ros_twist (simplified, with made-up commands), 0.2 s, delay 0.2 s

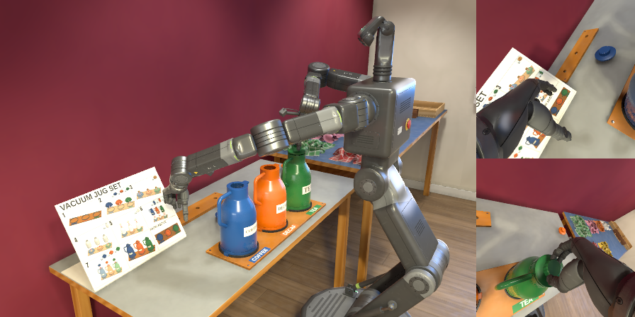R 321 20 289, 0 0 -100, 70 -71 0, 30, tips 14 24 124, 24 69 125, 5 69 125, -10 43 56, -22 42 51. L 486 572 164, 0 0 -100, -86 51 0, 92, tips 15 6 125, 23 -101 125, 6 -100 125, -10 -41 66, -21 -39 59. Base. Camera -452 1506 811, 56 -76 -33, -81 -58 -2

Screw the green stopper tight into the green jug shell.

right_twist: {linear: {x: 0.001, y: 0.000, z: -0.001}, angular: {x: 0.00, y: 0.00, z: 1.54}}
right_gripper: {position: 0.039}
right_thumb: {thumb_x: 0.000, thumb_y: -0.020, thumb_z: 0.000}
right_index: {index_x: 0.000, index_y: 0.019, index_z: 0.001}
right_middle: {middle_x: 0.001, middle_y: 0.017, middle_z: 0.000}
right_ring: {ring_x: 0.000, ring_y: 0.000, ring_z: 0.000}
right_little: {little_x: 0.000, little_y: 0.000, little_z: 0.000}
left_twist: {linear: {x: -0.002, y: 0.002, z: 0.000}, angular: {x: 0.00, y: 0.00, z: 0.00}}
left_gripper: {position: 0.092}
left_thumb: {thumb_x: 0.000, thumb_y: 0.000, thumb_z: 0.000}
left_index: {index_x: 0.000, index_y: 0.000, index_z: 0.000}
left_middle: {middle_x: 0.000, middle_y: 0.000, middle_z: 0.000}
left_ring: {ring_x: 0.000, ring_y: 0.000, ring_z: 0.000}
left_little: {little_x: 0.000, little_y: 0.000, little_z: 0.000}
cmd_vel: {linear: {x: 0.000, y: 0.000}, angular: {z: 0.00}}
